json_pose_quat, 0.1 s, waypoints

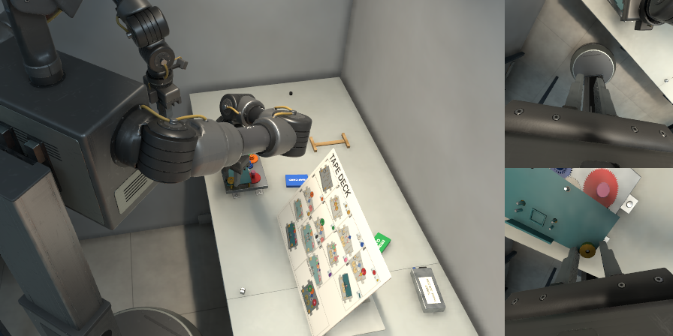R 466 -145 54, 0 0 -100, -9 -100 0, 34. L 371 5 314, 0 0 -100, -34 -94 0, 19. Base. Camera -451 -736 1231, 61 34 -72, 50 -87 1
{"right": {"position": [0.466, -0.145, 0.054], "rotation": [0.000, 0.999, -0.044, 0.002], "gripper": 0.034}, "left": {"position": [0.371, 0.005, 0.314], "rotation": [0.001, -0.985, 0.172, 0.002], "gripper": 0.019}, "base": [0.000, 0.000, 0.000]}

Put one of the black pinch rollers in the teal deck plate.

{"right": {"position": [0.466, -0.146, 0.065], "rotation": [0.001, 0.999, -0.041, 0.000]}, "left": {"rotation": [0.001, -0.984, 0.175, 0.003], "gripper": 0.020}}
